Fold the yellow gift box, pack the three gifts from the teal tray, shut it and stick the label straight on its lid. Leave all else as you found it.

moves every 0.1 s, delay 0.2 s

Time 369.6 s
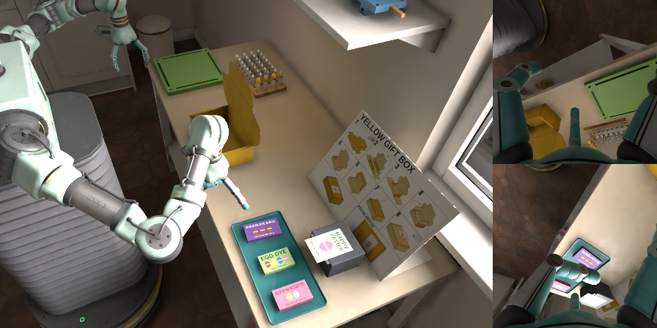C548 R482722420500600500590500544142t500528605i598557627m404555628e458685357 L393713572501600497456503590142t500611627i555469647m446469647e325674583

Lt500490509i506496501m493496501
R499499499 Lt500480515i512493500m488493501
Lt500475517i513492500m486492500
Lt500480512i510494499m490494499
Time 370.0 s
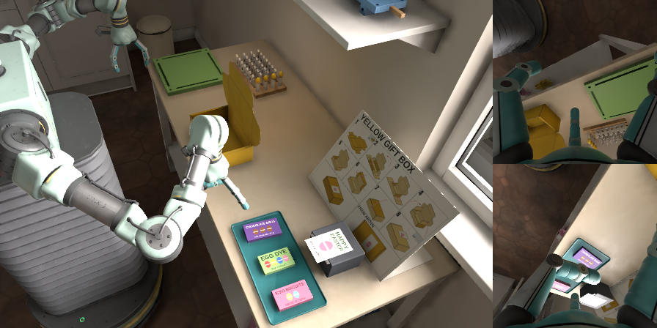C548 R482722420500600500590500544142t500528605i598557627m404555628e458684357 L392713572501600498456502590142t500606632i559466648m441466647e325674583

hold
hold
hold
Rt500496506i491495508m507496506
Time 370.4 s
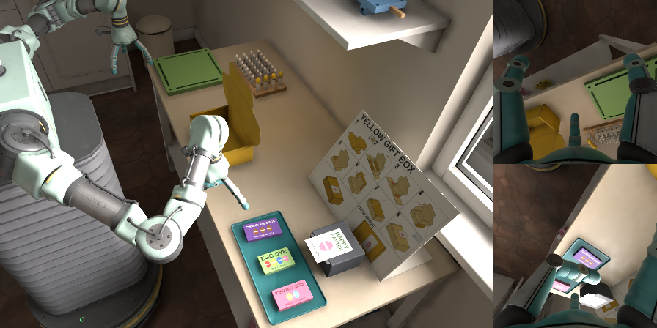C548 R482722420500600500590500544142t500528605i598557627m404555628e458685357 L392713572501600498456502590142t500583647i571459647m429459647e325674583

Rt500466532i456474520m541476518
Rt500425542i462478519m536479518
Rt500409533i479488511m523487511
Rt500426514i504502502m497502503
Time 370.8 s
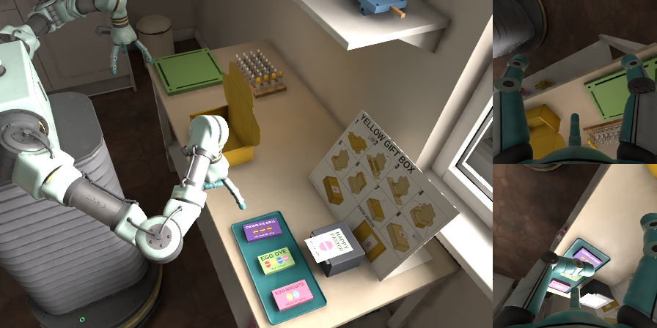C548 R482722420500600500590500544089t500499635i567539645m432539644e458685357 L392713572501600498456502590142t500582647i571459647m429459647e325674583

Rt500457500
Rt500479497
Rt500490497
Rt500496499
